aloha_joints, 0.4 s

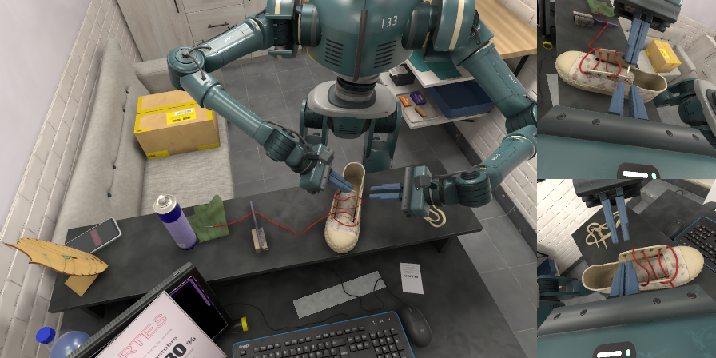R joints 96 39 -113 106 -51 29 -42, 435 0 95, 0 76 -65, 98 -11 -14, 1. L joints 48 43 -53 94 -63 69 -56, 441 74 88, -17 -86 -48, -98 9 19, 10. Torso joints 484. Base. Camera 951 -30 785, -59 -19 -79, -20 98 -9
[0.846, 0.756, -0.927, 1.647, -1.100, 1.212, -0.983, 0.09, 1.680, 0.678, -1.968, 1.845, -0.882, 0.514, -0.732, 0.01, 0.484, 0.000, 0.000, 0.000]

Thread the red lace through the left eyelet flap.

[0.823, 0.727, -0.944, 1.655, -1.144, 1.167, -1.016, 0.09, 1.680, 0.678, -1.969, 1.846, -0.882, 0.513, -0.731, 0.00, 0.484, 0.000, 0.000, 0.000]
